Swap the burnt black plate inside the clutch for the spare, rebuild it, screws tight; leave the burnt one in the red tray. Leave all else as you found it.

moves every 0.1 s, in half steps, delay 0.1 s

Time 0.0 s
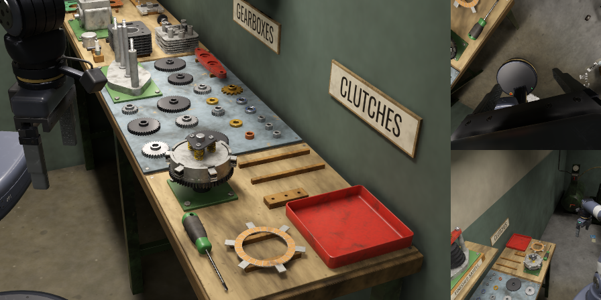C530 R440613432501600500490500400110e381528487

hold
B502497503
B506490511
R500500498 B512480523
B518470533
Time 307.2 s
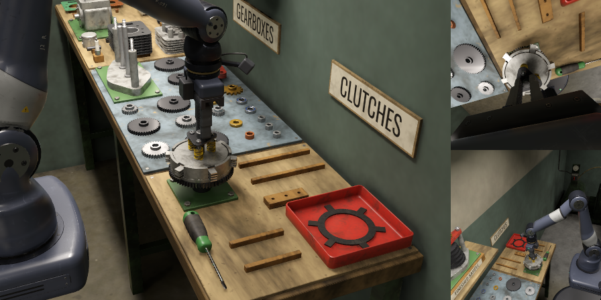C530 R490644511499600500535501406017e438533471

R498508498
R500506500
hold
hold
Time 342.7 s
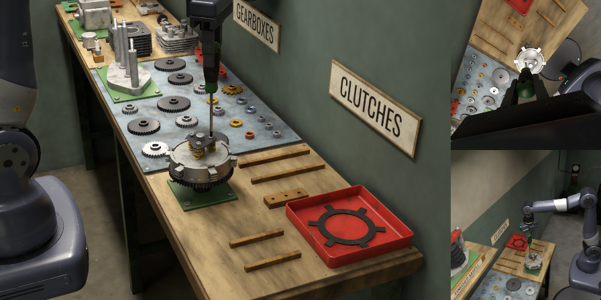C530 R495605512500600500461500408031e429529464

R497502495498616498500
R496502497498618498500
R498502498498618498500
R498500498500608498500
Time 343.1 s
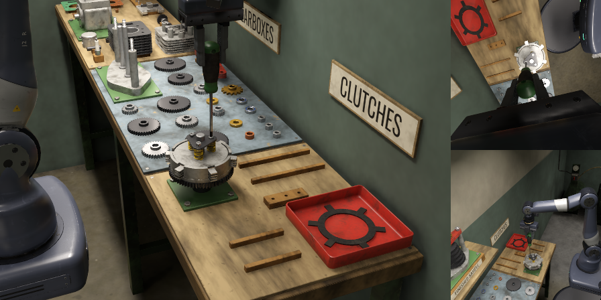C530 R494605512500600500404500472031e428529463

R498494498500562500500
R500486498500506500500
R500486498500446500500
R502494498500404500500
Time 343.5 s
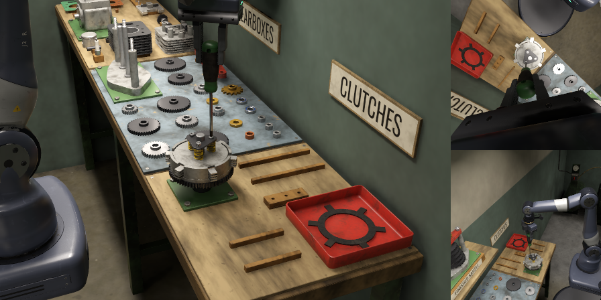C530 R494604512500600500402500517031e428528463

R502498498500386500500
R502498498502384502500
R502498498502384502500
R502500498500384502500
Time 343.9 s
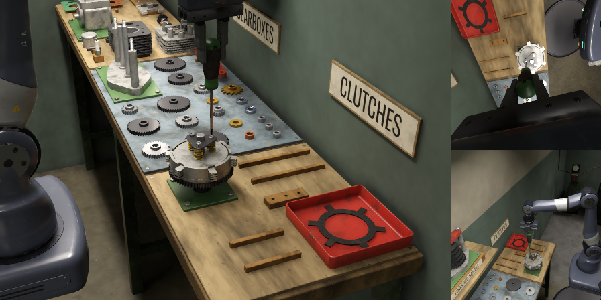C530 R494604512500600500413500451031e428529463

R500500500500382500500
R500500500502382500500
R500498500502384502500
R502500500500384502500
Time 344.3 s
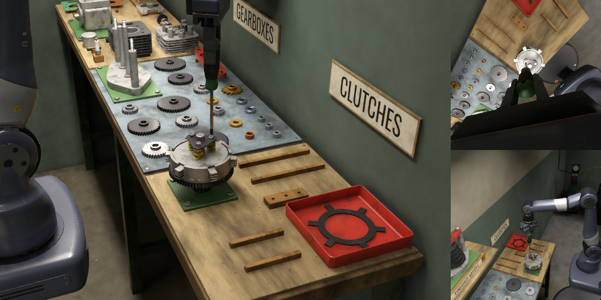C530 R495604512500600500493500400031e428529463

R500500502500382500500
R498498502500382500500
R498498500500384502500
R498500500502384502500
